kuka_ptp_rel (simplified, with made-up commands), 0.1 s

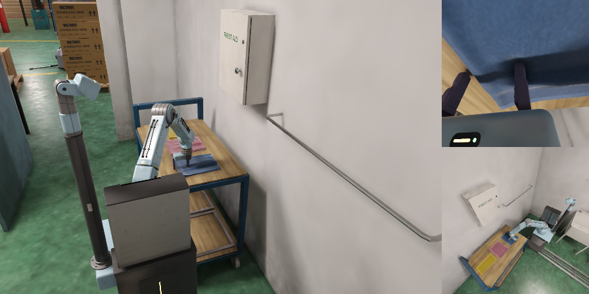R joints 30 50 -8 92 -2 46 125, 518 -325 817, -1 1 -100, 0 -100 -1, 72. Torso joints 492. Base. Camera -979 91 1794, 81 -34 -48, -38 -93 3

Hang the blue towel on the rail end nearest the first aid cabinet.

; hold
